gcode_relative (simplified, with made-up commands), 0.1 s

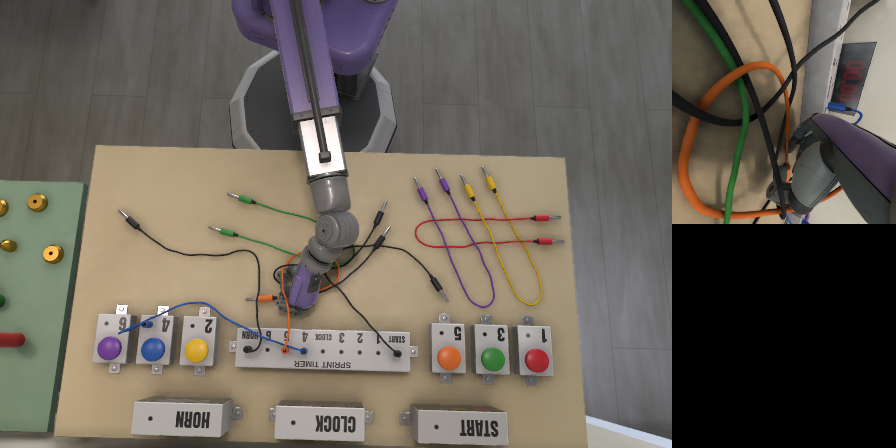R 667 237 7, 30 -70 -65, 82 54 -20, 7, tips 18 29 104, 18 66 105, 6 36 86, -9 31 78, -18 32 70. Base. Camera 718 388 1120, -21 -9 -97, -38 92 0

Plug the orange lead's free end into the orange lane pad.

G91 G1 X0.1 Y-0.9 Z0.1 A0.0 B0.0 C0.0 S7.2
